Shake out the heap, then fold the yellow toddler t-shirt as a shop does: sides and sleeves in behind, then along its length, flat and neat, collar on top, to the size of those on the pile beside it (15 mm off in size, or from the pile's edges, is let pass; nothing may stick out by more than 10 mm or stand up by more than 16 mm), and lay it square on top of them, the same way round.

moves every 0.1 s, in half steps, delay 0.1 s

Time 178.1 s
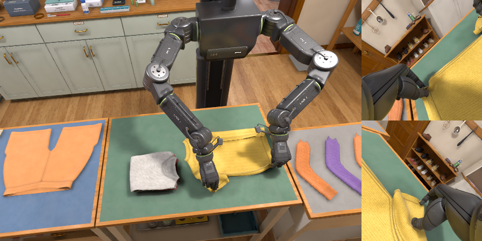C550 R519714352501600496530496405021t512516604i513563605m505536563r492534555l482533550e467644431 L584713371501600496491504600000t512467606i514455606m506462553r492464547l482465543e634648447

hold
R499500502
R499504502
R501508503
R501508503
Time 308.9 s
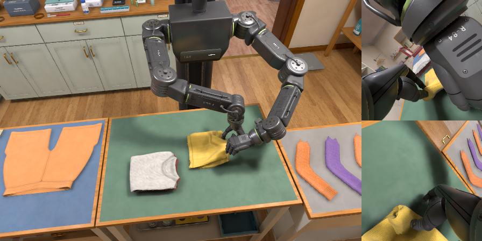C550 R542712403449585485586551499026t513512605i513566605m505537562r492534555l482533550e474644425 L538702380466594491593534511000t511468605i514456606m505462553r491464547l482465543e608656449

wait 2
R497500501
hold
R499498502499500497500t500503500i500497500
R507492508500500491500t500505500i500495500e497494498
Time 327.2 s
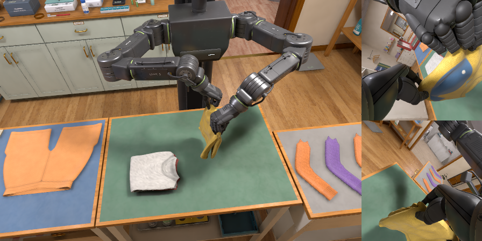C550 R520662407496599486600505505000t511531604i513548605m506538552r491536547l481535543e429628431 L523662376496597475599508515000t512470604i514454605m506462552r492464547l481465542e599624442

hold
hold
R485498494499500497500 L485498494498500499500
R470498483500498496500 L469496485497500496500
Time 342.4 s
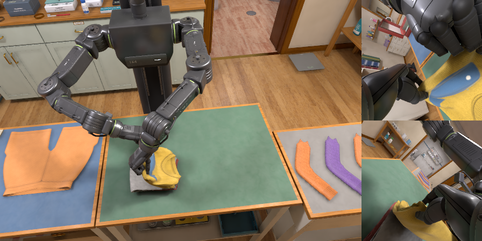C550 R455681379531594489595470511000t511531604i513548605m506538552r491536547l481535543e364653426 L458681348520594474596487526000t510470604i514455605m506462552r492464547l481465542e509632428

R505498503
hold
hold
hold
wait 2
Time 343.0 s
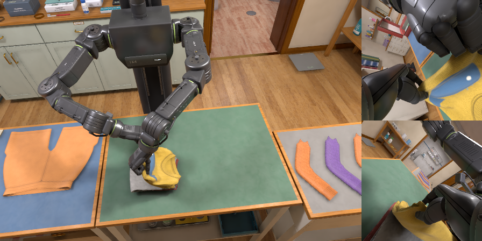C550 R456681379531594489595470511000t511531604i513548605m506538552r491536547l481535543e364653426 L458681348521594474596486526000t510470604i514455605m506462552r492464547l481465542e508632428

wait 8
R492508502499500497500 L494508503
R484518500 L485518503
R477526501500502496500 L477526503
R475528500500502496500 L476526503498498499500
R477528501500500496500e487514511 L476528503
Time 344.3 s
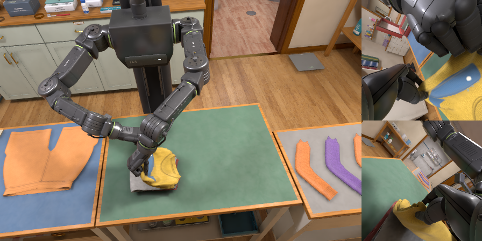C550 R453684379532594489594469510000t511531604i513548605m506538552r491536547l481535543e362655427 L456684348521595475596486526000t510470604i514455605m506462552r492464547l481465542e506634427

R478528502499500497500 L477528503
R479530500499500497500 L480530503498500499500
R481530501500500496500 L482530504
R481532501500500496500 L482530504
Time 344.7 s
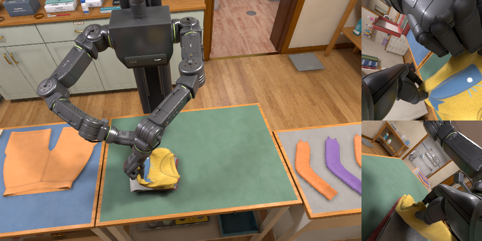C550 R449689378535593489594466510000t511531604i513548605m506538552r491536547l481535543e359658430 L452689348521594474595486527000t510470604i514455605m506462552r492464547l481465542e502637427

R481530501 L482530504498498499500
R483532502499500497500 L483530502
R484532500499498497500 L485534503501496498500
R486534501499500497500 L486534504
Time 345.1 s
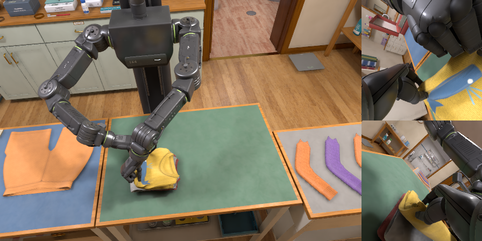C550 R446695378537592489593464510000t511531604i513548605m506538552r491536547l481535543e358662432 L448695347522594474595485528000t510470604i514455605m506462552r492464547l481465542e498640427

R488534500499500497500 L488534505
R490534501 L490534506
R492532502 L492530507
R495522502 L497522505
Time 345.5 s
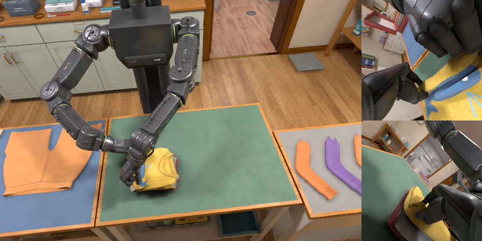C550 R443701378539592489592462510000t511531604i513548605m506538552r491536547l481535543e358665434 L446701347523594475595485529000t510470604i514455605m506462552r492464547l481465542e492644428

hold
hold
hold
Rt502511497i502489496
Rt502510497m500500501 Lt503490497m500500501l500500501
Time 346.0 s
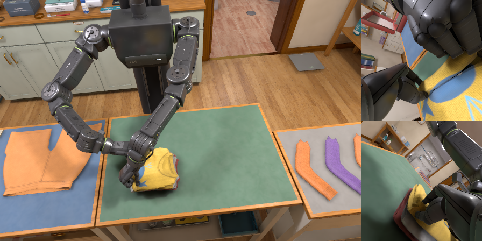C550 R442704378539592489592462510000t511531604i513548605m506538552r491536547l481535543e358667434 L445704347523594475595485529000t510470604i514455605m506462552r492464547l481465542e490646428

R501500503t502503499i501496498m500500503r500500501l501499502 L500498504498500503500t503497499i500501499m500501503r500501501l500500502
R499500502501500503500t502492500i500507499m500497505r500498505l500499502 L499498506495500504500t503507500i499490500m500500506r500502506l501502506
R499500502500500504500t501486501i499512500m500500506l501498506 L499496506494500506500t502512500i498485500m500501508r500502507l501502506
R499498502499500506500t501486500i499512500m500500504r500499506 L499496506496500507500t502512500i498485500
R498496503t500491500i499510500m500500502 L500494504496500507500t501510500i499492500l500501502
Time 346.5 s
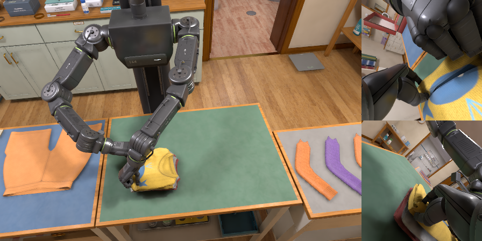C550 R442704377538592489593464510008t513525604i513555605m506536557r492534551l482534546e358666434 L444704348521594473595487529009t512476604i513446605m506463558r492466552l482467548e493646428

R496498503500500504500m499500504 L499496506496500507500t501507500m499500502r500500502l500500501
R496498503500500504500t500497500i500501500r500500502l500500501 L500496504496500507500l500500501
R497498501502500505500i500498500 L497496505495500509500m500500501
R497496501500500504500t500500501m500500501 L497496505495500509500i500501500
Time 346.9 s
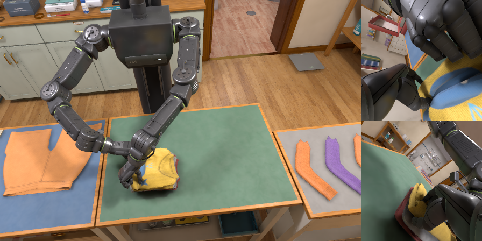C550 R441704377535593489594466510021t513516604i512564605m505537562r492534555l482533550e357665434 L444703348518594471595491529023t513486604i513438605m505463562r492466555l482467550e497646428

R497496501500500504500t500501500 L500496504496500507500t500499500
Lt500498500
Lt500497500
Lt500497500
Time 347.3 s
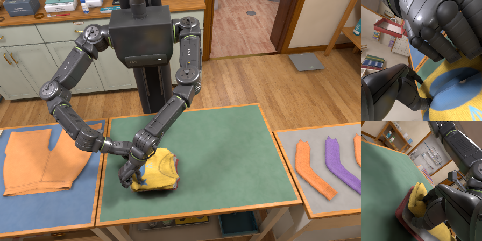C550 R440703377533594489594469510020t513517604i512562605m505536562r492534556l482533550e357664434 L443703348514594469595496530022t513486604i513439605m505463562r492466556l482467550e499647428

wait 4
L504498505
L506498506
hold
hold
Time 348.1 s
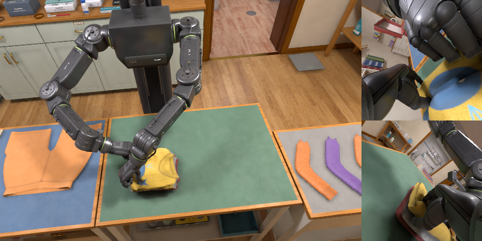C550 R440704377532594489594469510020t513517604i512562605m505536562r492534556l482533550e357664434 L443703348514594469595496529020t513483604i513439605m505463562r492466556l482467550e500647428

hold
R498480503500502504500e497480494 L498480503498500503500
R495460504500502509500 L496462503497500510500
R494448503498502512500 L496450503496500511500
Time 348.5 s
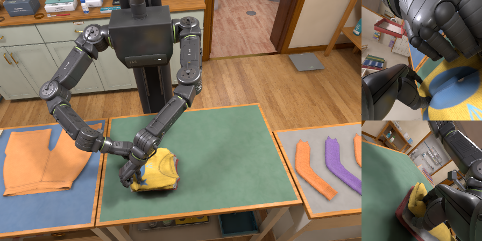C550 R440703377532594489595469510020t513517604i512562605m505536562r492534556l482533550e357664434 L443703348513594469595496529019t513483604i513439605m505463562r492466556l482467550e500646428

R496448503500502512500t500502500 L500450504498500512500
R499454502501502510500t500510499i501491499m500500498r500500498l500500499 L507456504500500512500
R501458503502502508500t501517496i502483496m500500497l501500498 L513460505502502513500
R503462504502504505500t500497500i500501500m500500501r500499500l501500500 L524464506505502512500
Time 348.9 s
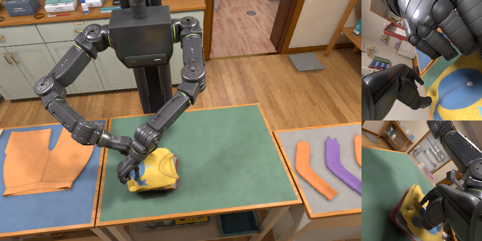C550 R439694377525596488597476509016t513520604i513560605m505536562r492534555l482533550e355657432 L443694348507594467595504530019t513483604i513439605m505463562r492466556l482467550e505643428

R504466505502504505500i499508502m500500502r500500501l500500501 L535466508505504512500
R504468505502504505500 L545468509505504512500
R506470506503502506500 L554470510505504512500
R508474507503504506500 L562474512505502512500
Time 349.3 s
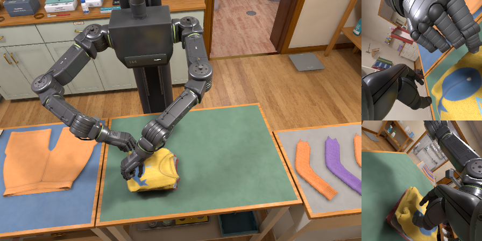C550 R439688378522597489598479507018t513518604i513561605m505536562r492534555l482533550e355654431 L448688348499595470596510528019t513483604i513439605m505463562r492466556l482467550e512643428

R508480507 L564480513506502510500e554500514
R506488506501502503500 L549488511503502506500
R504494505 L526492507503502504500
L507496504
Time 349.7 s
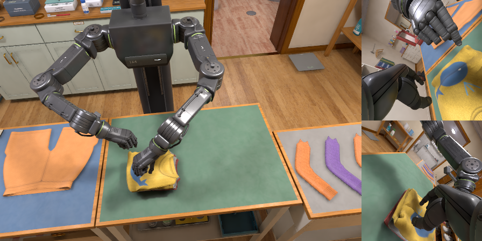C550 R440685378519598490598482504020t513517604i513561606m505536562r492534555l482533550e356651430 L458685350493596472595515527019t513483604i513439605m505463562r492466556l482467550e521642430

hold
hold
hold
hold
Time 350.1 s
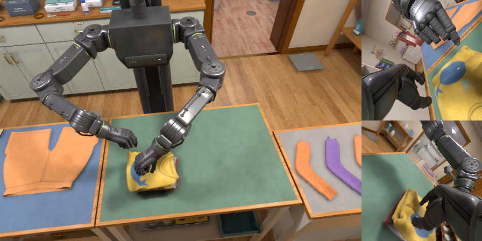C550 R440685378518598490598482505020t513517604i513561606m505536562r492534555l482533550e356651430 L458685350492596473595515527019t513483604i513439605m505463562r492466556l482467550e522643430

R492494510500506500500 L522496505502500501500
R485488519500512500500 L544494508504500500500
R477484524501516498500e466484520 L560492511506500501500
R479484525501516498500 L560492511
R486490517 L542494507
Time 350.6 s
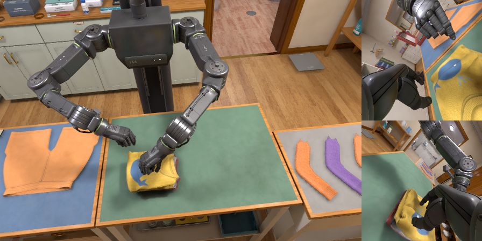C550 R438683381518598489598482499020t513517604i513561606m505536562r492534555l482533550e352650432 L464684351492596475595515527019t513483604i513439605m505463562r492466556l482467550e526643432

L520496504503500499500
R498498503
hold
hold
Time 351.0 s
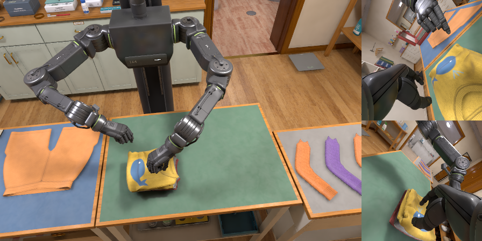C550 R436682383518598489598481494020t513517604i513561606m505536562r492534555l482533550e349648434 L469683352492597476595514527019t513483604i513439605m505463562r492466556l482467550e528643433

L524498506502500501500
L545498509
L560498511504500500500
L560498511504500500500
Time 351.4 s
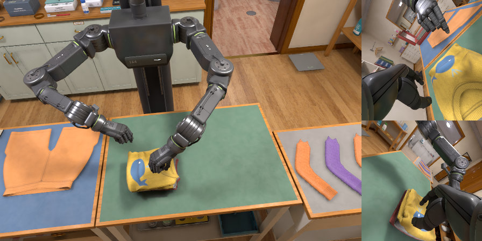C550 R436682383518598489598481495020t513517604i513561606m505536562r492534555l482533550e349648434 L472683352492597477595514527019t513483604i513439605m505463562r492466556l482467550e530643433

L542498507
L522500505
hold
hold
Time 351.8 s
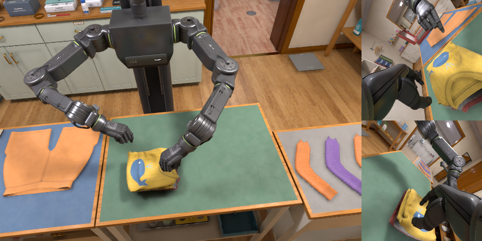C550 R436682383518598489598481495020t513517604i513561606m505536562r492534555l482533550e349648434 L480683353492597479595514528019t513483604i513439605m505463562r492466556l482467550e534644435

hold
hold
hold
L499498502
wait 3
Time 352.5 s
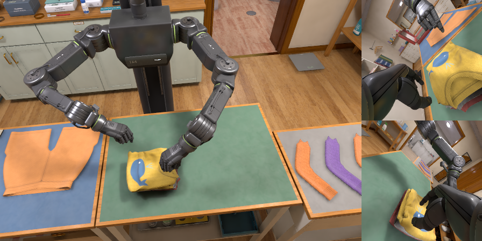C550 R436682383518598489598481495020t513517604i513561606m505536562r492534555l482533550e349648434 L480684353492598479595514528019t513483604i513439605m505463562r492466556l482467550e534644435

Rt504502501i500502500m500500501
Rt524514498i500516499m500501512r500499504l500500501
Rt540531488i501539491m498525539r499508529l500500512
Rt539546473i508550481m498569536r495543545l494519534
Rt516552464i509539479m499584510r494580525l486555530
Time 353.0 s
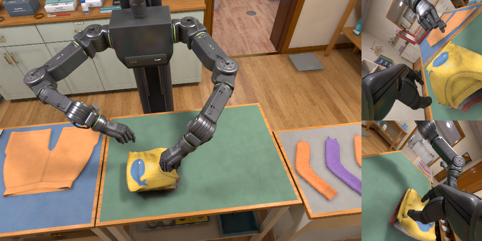C550 R436682383518598489598481495017t537530602i513580604m504539581r491533565l482532554e349648434 L480684353492598479595514528019t513483604i513439605m505463562r492466556l482467550e534644435

Rt494543468m501562487r495574500l484567507
Rt487525482i503507493r498541485l487549488
Rt491509494i502503496m500509492l498517489
Rt495502500m500506494r500507493l501506494
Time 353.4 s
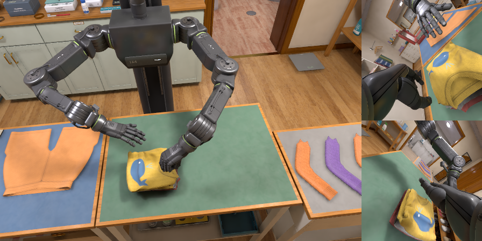C550 R436682383518598489598481495024t552585563i521619584m504623591r485614590l466597578e349648434 L480684353492598479595514528019t513483604i513439605m505463562r492466556l482467550e534644435

R512508502501500498500t497501500r500506494
R531524501503496495500l500503497
R549538502505492491500
R554548502507490488500
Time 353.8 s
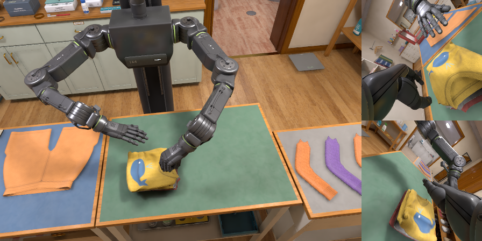C550 R438684383519598490598480495025t547587562i523620581m504629586r485621582l467603572e350650433 L480683353492597479595514528019t513483604i513439605m505463562r492466556l482467550e534644435

R551550503507490488500
R542552503507490488500
R535554503507490488500
R526556503507490488500
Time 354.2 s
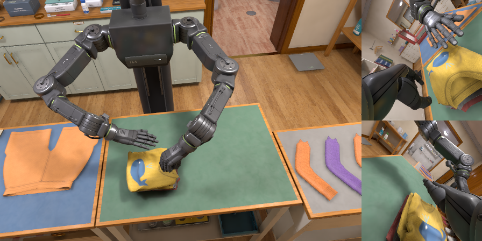C550 R447692383527596496596473500025t546587562i523620581m504629586r485622582l466603572e357657431 L480684353492598479595514528019t513483604i513439605m505463562r492466556l482467550e534644435

R517558503506490490500
R508560502504492493500
R503562502503496495500e520532504
R501564503
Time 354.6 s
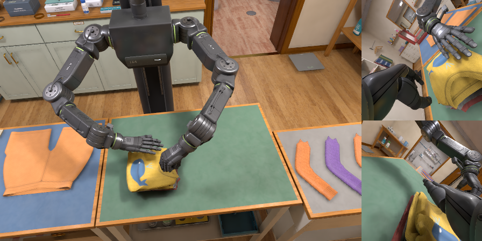C550 R451703383533594501594467505025t546587562i523620581m504629586r485622582l466603572e362665431 L480684353492597479595514528019t513483604i513439605m505463562r492466556l482467550e534644435

R501552503
R500532504
hold
hold
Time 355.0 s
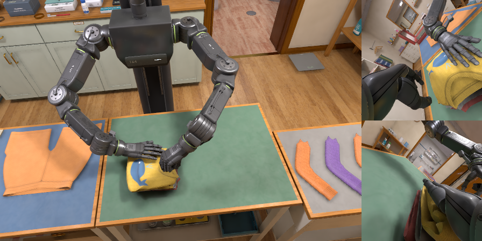C550 R451712383534594502594466505025t546587562i523620581m504629586r485622582l466603572e364669432 L480684353492597479595514528019t513483604i513439605m505463562r492466556l482467550e534643435

R499498502
hold
R500500500
R501506503
R501510503
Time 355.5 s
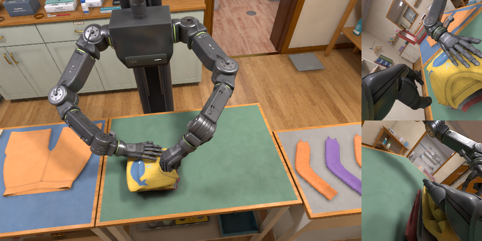C550 R451713383534594502594466505025t546587562i523620581m504629585r485622582l466603572e364669432 L480684353492598479595514528019t513483604i513439605m505463562r492466556l482467550e534643435

R499512502
R499512502
R499512502498498499500
R499514502
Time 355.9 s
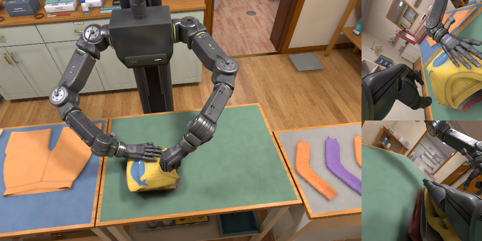C550 R451715383534594502594466505025t546587562i523620581m504629585r486622582l466603572e365670432 L480684353492597479595514528019t513483604i513439605m505463562r492466556l482467550e534643435

R501514503
R501514503
R501514503m500499501
R499498502500500500500
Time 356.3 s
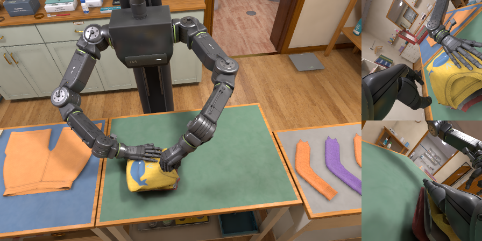C550 R451717383535594502593465506026t546587562i523621580m503630584r485623581l466603572e366672433 L480683353492597479595514528019t513483604i513439605m505463562r492466556l482467550e534643435

Rm500497503
Ri499499502m501497504r500498502
Rr500498502
hold
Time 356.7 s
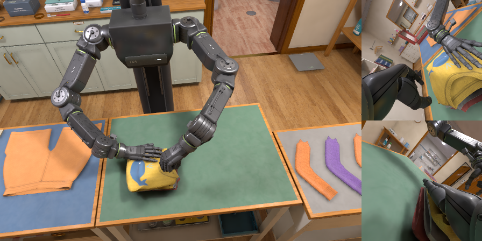C550 R451717383535594502593465506025t546587562i523621581m503630584r485622581l466603571e366672433 L480684353492598479595514528019t513483604i513439605m505463562r492466556l482467550e534644435

Rm501497503
Ri500499501
R500500500496500503500
R502498497487500502500m501498503
R503496495480500503500
R504496493476500503500r499499502
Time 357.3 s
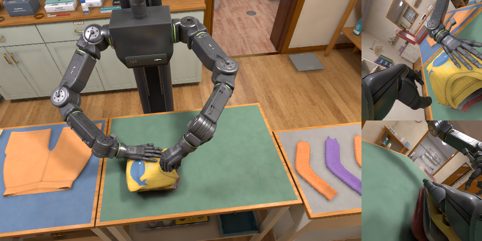C550 R451717383535594500594465507025t546587562i523620581m504629585r485622582l466603571e365672433 L481684353492597479595514528019t513483604i513439605m505463562r492466556l482467550e534643435

R504496493478502502500r499499501
Rm500498502r499500500
Rr500500499
Rm499498501r501499500
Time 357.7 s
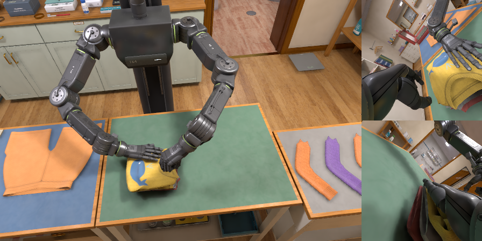C550 R452716381534593488594467510024t546587562i523620582m504628587r485620585l466603571e364672434 L480683353492597479595514528019t513483604i513439605m505463562r492466556l482467550e534644435

Rm499499501
Rr500503496
Rm499499501r499504494
R502500501r499505494
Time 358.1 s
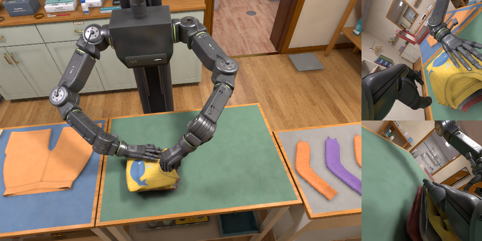C550 R452716381534593487594467511024t546587562i523620582m504628586r486619586l466603571e364672434 L480683353492597479595514528019t513483604i513439605m505463562r492466556l482467550e534643435

R503500502500500500500i499500500m500499500r500501498
R506500501
R506500501
R508500502498500499500r500503496
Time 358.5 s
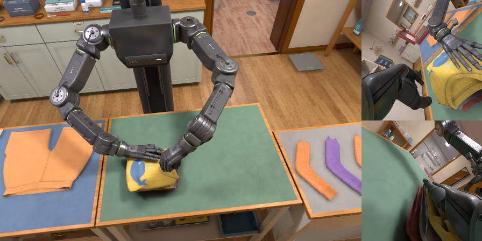C550 R452716381535593488594466511024t546587562i522620581m503628586r485619586l466603571e364672434 L480683353492597479595514528019t513483604i513439605m505463562r492466556l482467550e534643435

R508500502m500500501r500504495
R508500502r500504494
R506498501r500500499
R506498501500498500500m500501500
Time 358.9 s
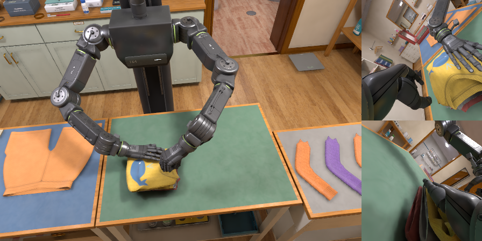C550 R454716381535593487593466511024t546587562i522620581m503628586r486620584l466603571e365672433 L480684353492598479595514528019t513483604i513439605m505463562r492466556l482467550e534643435

R506498501r500499500
R505500503r499504495
Rm500500499r499505494
Ri501500500m500499500r499505493
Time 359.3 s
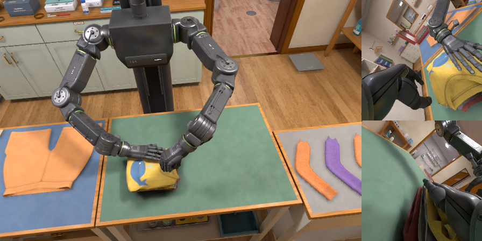C550 R455716381536593487593466512025t546587562i522620581m503629586r485619586l466603571e366673433 L480684353492597479595514528019t513483604i513439605m505463562r492466556l482467550e534643435

Rr500503496
Rr500499500
Rm500501500
Rr500499500
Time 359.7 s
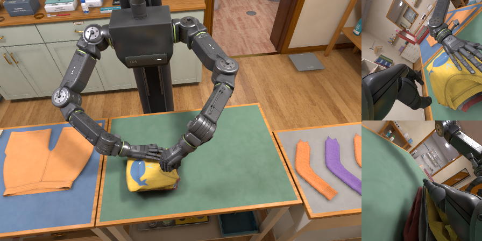C550 R455716381536593487593466512025t546587562i523621581m503628586r485619586l466603571e366673433 L480684353492597479595514528019t513483604i513439605m505463562r492466556l482467550e534643435

Rr500504495
Rm500500499r500505494
R499496502r500505493
R499486502500502500500r500503496
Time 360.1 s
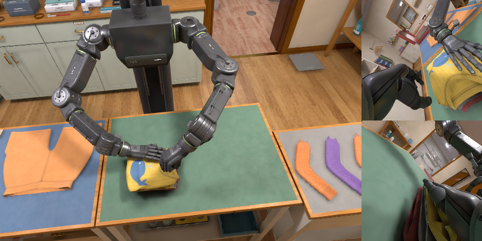C550 R455716381536593487593466512025t546587562i523621581m503629586r485620585l466603571e366673433 L480684353492597479595514528019t513483604i513439605m505463562r492466556l482467550e534643435

R499476502m500501498r500499500
R496470500m500501498
R494470499r500499500
R494478499r500504495
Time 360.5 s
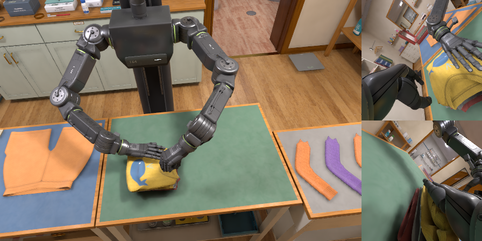C550 R454713381535593487593466511024t546587562i523621581m503627588r486617587l466603571e365671433 L480684353492597479595514528019t513483604i513439605m505463562r492466556l482467550e534643435

hold
hold
hold
Ri499496504
Ri498498503
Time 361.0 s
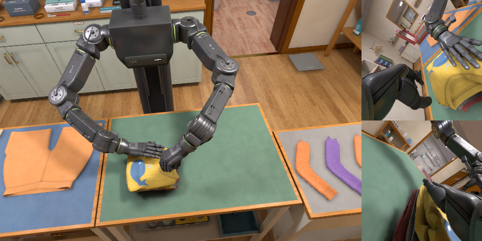C550 R454711380536593487593466511024t546587562i523621581m503627589r486619585l466603571e364670433 L480684353492598479595514528019t513483604i513439605m505463562r492466556l482467550e534643435

Ri498498503
Ri498497503
Ri499495505
Ri499495505
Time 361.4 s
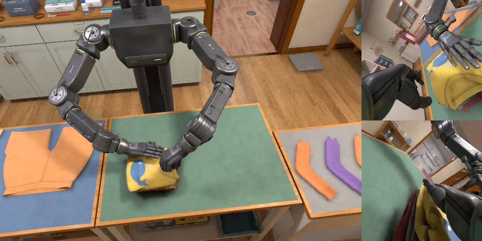C550 R454711380536593487593466511022t546587562i521617586m503627589r486619585l466603571e364670433 L480684353492597479595514528019t513483604i513439605m505463562r492466556l482467550e534643435

hold
Ri500496504
Ri500494505
Ri500493505
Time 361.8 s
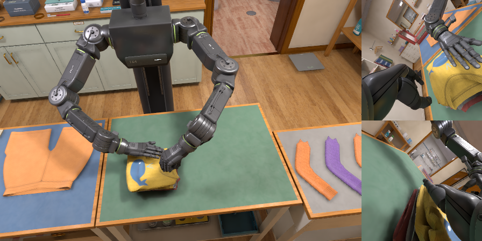C550 R454711380536593487593466511019t546587562i520612591m503627589r486619585l466603571e364670433 L480684353492597479595514528019t513483604i513439605m505463562r492466556l482467550e534643435

Ri499493505
Ri499494504
hold
hold
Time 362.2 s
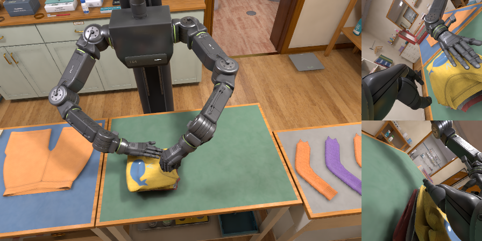C550 R454711380536593487593466511016t546587562i519604596m503627589r486619585l466603571e364670433 L480684353492597479595514528019t513483604i513439605m505463562r492466556l482467550e534643435

R506498510
R510496515502500501500
R510496515
hold
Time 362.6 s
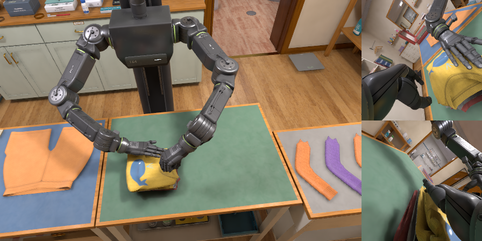C550 R455710382535593488593466511015t546587562i519602598m503627589r486620585l466603571e364670433 L480684353492598479595514528019t513483604i513439605m505463562r492466556l482467550e534643435

hold
R501498503
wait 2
R501502503
R499506502
R499510502
